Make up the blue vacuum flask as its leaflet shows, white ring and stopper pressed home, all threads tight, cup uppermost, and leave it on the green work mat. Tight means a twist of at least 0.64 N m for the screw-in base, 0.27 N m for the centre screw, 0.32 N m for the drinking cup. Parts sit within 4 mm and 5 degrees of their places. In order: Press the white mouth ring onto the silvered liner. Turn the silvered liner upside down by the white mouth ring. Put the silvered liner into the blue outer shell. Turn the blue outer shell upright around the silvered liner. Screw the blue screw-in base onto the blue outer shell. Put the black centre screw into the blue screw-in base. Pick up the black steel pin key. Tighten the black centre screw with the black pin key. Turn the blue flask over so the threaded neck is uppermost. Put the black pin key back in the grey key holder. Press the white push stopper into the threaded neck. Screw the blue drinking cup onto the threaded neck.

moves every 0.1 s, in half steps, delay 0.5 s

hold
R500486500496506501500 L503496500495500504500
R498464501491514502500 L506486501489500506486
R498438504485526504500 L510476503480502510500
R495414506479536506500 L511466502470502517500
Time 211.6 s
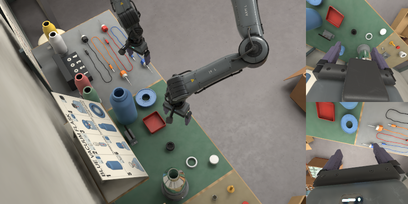C561 R451836493500600499418500557094e422727549 L496831407499600500584501446094e563735421

R498412507478536504500 L515466504472502519500
R498424504482530503500 L512470503476502515500
R498452501488520501500 L507480502484500509500
R498482501496508501500
hold
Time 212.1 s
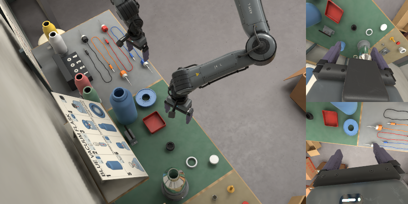C561 R450822494496599488430506571094e415722556 L497826408491598485584499446094e572729421

R502500499500500500500
hold
hold
hold
R500506500 L499506498
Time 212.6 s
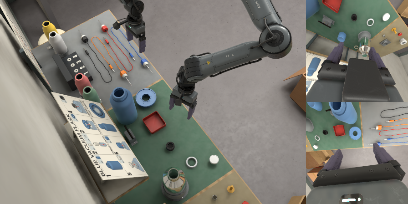C561 R450811494492598480442512580094e411717561 L499821408483595473584499445080e579724422

R500516500e500510497 L500516500e500514500
R500526500e499522498 L501526502e503526500
R501534502e500534500 L500534500e503534500
R500540500e500538500 L499540498e500536500
R500544500e500540500 L500544500e500538500
R501540502e500538500 L501540502e500536500
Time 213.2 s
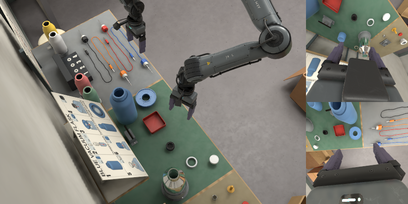C561 R450813494492598480442512580094e411718561 L499823408483595473584499445080e579725422

R498536501e500536500 L500536500e502534499
R497538500e500538500 L500536500e502536499
R500540500e500540500 L502540499e503540500
R501536502e500538500 L500538500e503538500
R500534500e500536500 L500534500e500534500
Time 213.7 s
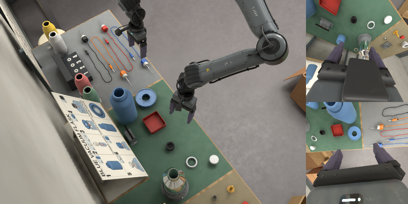C561 R450824494492598480442512580094e412729561 L499834408483595473584499445080e579735422

R499534498e500534500 L500534500e502534499
R500538500e500538500 L500538500e500538500
R501536502e500536500 L500536500e502536499
R500538500e500538500 L500538500e502536499
R499538498e500538500 L500538500e503538500
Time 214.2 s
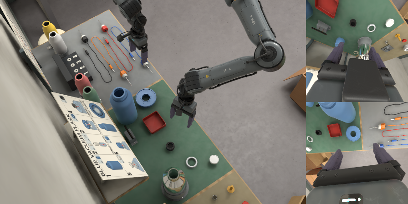C561 R450834495492598480442512580094e412739561 L499845408483595473584499445080e579746422

R500536500e500536500 L500536500e501536502
R500530500e500530500 L500530500e500530500
R500530500e500530500 L500530500e502530499
R500532500e500534500 L500532500e502534499
R500538500e500538500 L500538500e500538500
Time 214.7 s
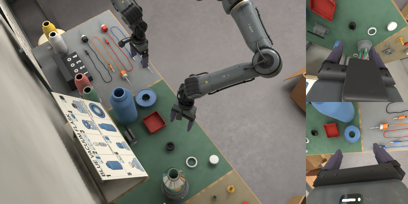C561 R450846494492598480442512580094e412750561 L499856408483595473584499445080e579756422

R500536500e500536500 L500536500e500536500
R500534500e500534500 L500534500e502534499
R500538500e500538500 L500538500e502538499
R501542502e500542500 L500540500e500540500
R501538502e500538500 L500538500e500538500
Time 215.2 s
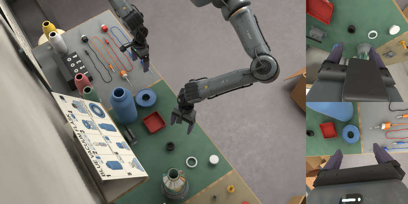C561 R450856494492598480442512580094e412760561 L499866408483595473584499445080e579766422

R500530500e500532500 L500532500e503534500
R499522498e499526498 L500524500e503528500
R500512500e499516498 L500512500e502516499
R500504500
hold
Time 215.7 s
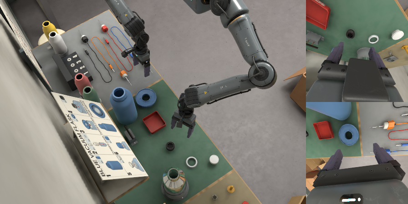C561 R450866495492598480442512580094e412770561 L499876408483595473584499445080e579776422

hold
hold
hold
R502518509488500504500 L502516486495498504500
R502532519478500507500 L505532471489496508500
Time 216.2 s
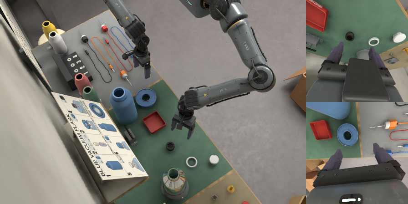C561 R450868495492598480442512580094e411774561 L499878408483595473584499445080e579780422

R501536522474502505500 L513540460482492513500
R498530511474506502500 L517540452475488517500
R498524501477510500500 L520534447470484517500
R499518496482512496500 L524528449469484516500
R499514488485510494500 L525526453471486515500
R499512486488510494500 L523526455471486515500
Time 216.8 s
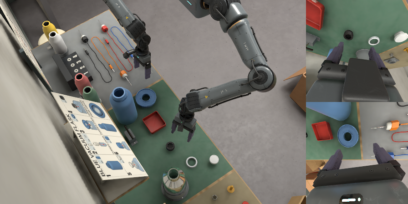C561 R450873497488594467442521579094e408779568 L500884403479591465586500448080e581781422

R498510487488512494500 L522526453470486513500
R498510487488510494500 L524530452471486512500
R497508490491508494500 L517534457476488508500
R500504493494506495500 L509532463482492506500
R499502496 L505520476488496504500
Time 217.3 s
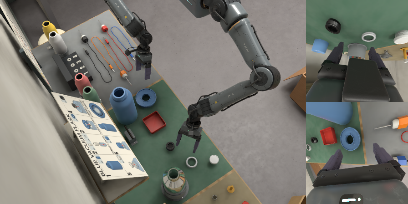C561 R450878496487587453451535580094e407786577 L506893389474575439592501461080e583786425

R499502498499502498500 L503510490494498502500
hold
hold
L499500498
hold
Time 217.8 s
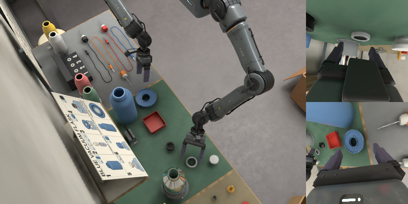C561 R449880493488584448458543580094e407789580 L510900379475560424595500469080e579798428

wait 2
L502506499
L503514498
L502520499
L501522502
L501516502
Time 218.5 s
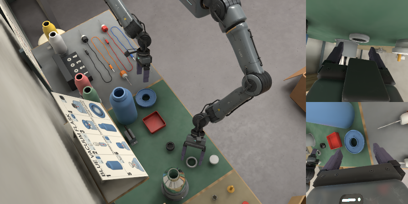C561 R449880493488584448459544580094e407789580 L510901378475559423595500470080e579799429

L500510500
hold
hold
L500500500499500498460
L500500500499500498460
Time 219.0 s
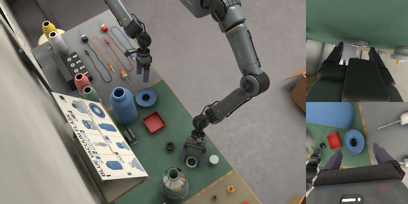C561 R449880493488584448459544580094e407789580 L511905378475559423595501470080e577802430

L500500500500500500460
hold
hold
L500500500500500500460
L500500500500500500466
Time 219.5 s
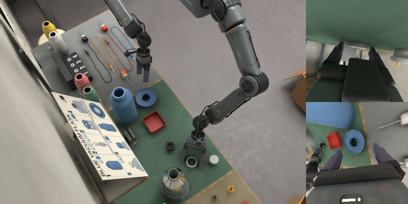C561 R449880493488584448459544580094e407789580 L510906378476559423595500470080e577803430

hold
hold
hold
hold
hold
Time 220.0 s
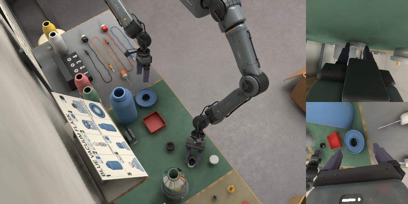C561 R449880493488584448459544580094e407789580 L511906378476559423595500470040e577803430

hold
L500502500500500500496
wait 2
L500484500
L500462500
L496428495500504500500
L490400490500512500500
L481386484500520500500
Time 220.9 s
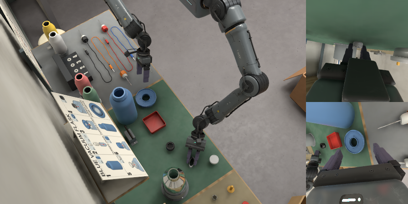C561 R449880493488584448459544580094e407789580 L511906378476559423595500470027e577803430

L476382481500524500500
R500500500 L473382478500526500500
L472384476500524500500
L472384473501520502500
L471386469501516502500
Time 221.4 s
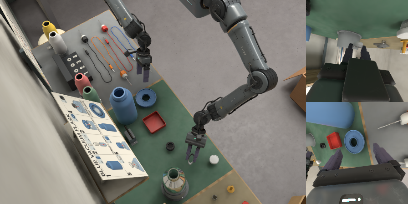C561 R449880493488584448459544580094e407789580 L508885376469559425592500462027e585786425

L466390458500512500500
L460402447500510500500
L456434425500508500500
L454468412
L463506431500502500500
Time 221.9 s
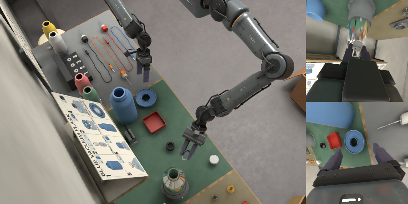C561 R449880493488584448459544580094e407789580 L500849368454559433582500443027e592761426

L477530457
L490528480
L497512492
hold
hold
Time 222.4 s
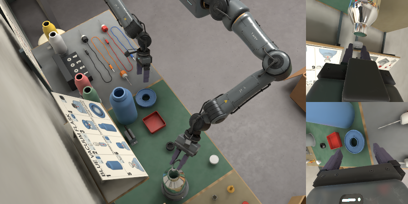C561 R449880493488584448459544580094e407789580 L489839349451559436579500439027e588766423

L500502500
hold
hold
hold
L498506501
L497512502
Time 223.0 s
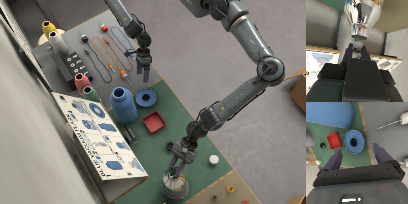C561 R449880493488584448459544580094e407789580 L488842347451559436579500439027e586770423

L498516501
L500516500500500500540
L500510500500500500540
L500504500500500500540
L500500500500500500540
L500500500500500500533
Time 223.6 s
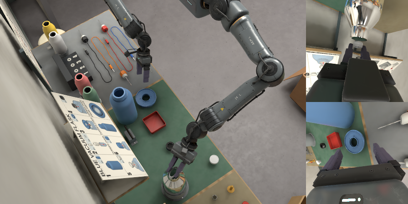C561 R449880493488584448459544580094e407789580 L488844347451559436579500439027e585771422

hold
hold
hold
L501498502
L502484503
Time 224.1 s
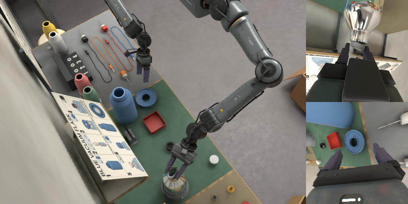C561 R449880493488584448459544580094e407789580 L488845347451559436579500439059e585772422

L504474505
L501480502
hold
hold
L500500500500500500468
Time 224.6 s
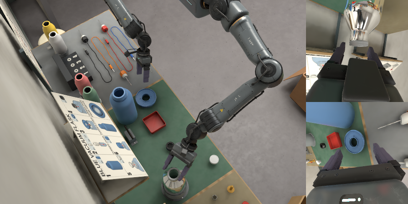C561 R449880493488584448459544580094e407789580 L488845348451559436579500439070e585771422

hold
hold
hold
hold
hold
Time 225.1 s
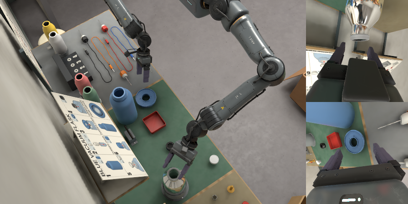C561 R449880493488584448459544580094e407789580 L488842348451559436579500439070e586770423

hold
hold
L500498500
hold
hold
hold
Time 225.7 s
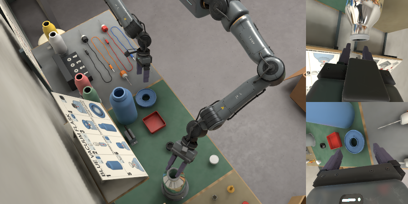C561 R449880493488584448459544580094e407789580 L488842348451559436579500439038e586769423

L500514500
L501528502
L501528502
L503520500
L500516500
L501516502
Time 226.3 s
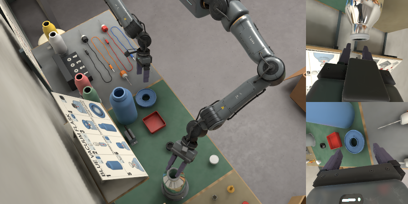C561 R449880493488584448459544580094e407789580 L488843348451559436579500439038e586770423

L502518506
hold
hold
hold
L502500506
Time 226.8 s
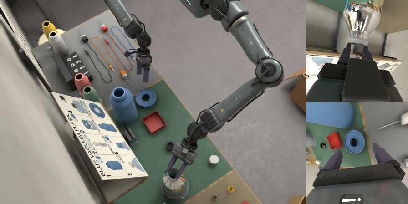C561 R449880493488584448459544580094e407789580 L488846347450558435579500439038e585772422

L503482508
L506460508497504502500
L512452509492508506540
L519478516488512511540
L524506522484514515540
L524522525480514517540
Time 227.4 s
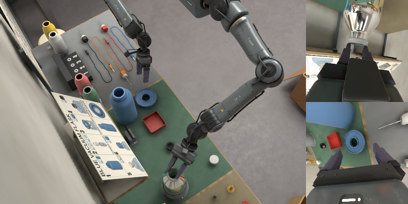C561 R449880493488584448459544580094e407789580 L488845348451559436579500439038e586771423

L523526520480514520540
L520530517480514523500
L519534516477512525500
L523534518473510528500
L526530518475512529500
